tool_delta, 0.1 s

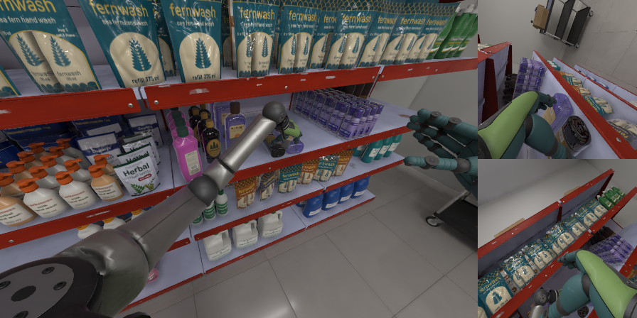R 318 143 250, -81 -8 58, 57 -35 74, 96, tips 15 -12 123, 21 106 124, 4 106 125, -13 107 122, -28 104 102. L 194 371 602, -11 86 49, -98 1 -22, 96, tips 15 12 123, 21 -106 124, 4 -106 125, -12 -107 122, -27 -101 104. Camera 465, 0 61 79, 100 0 0

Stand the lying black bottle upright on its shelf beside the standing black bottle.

R500500500 L497500503500500500499t500493501i500505501m500505500r500505500l500505502
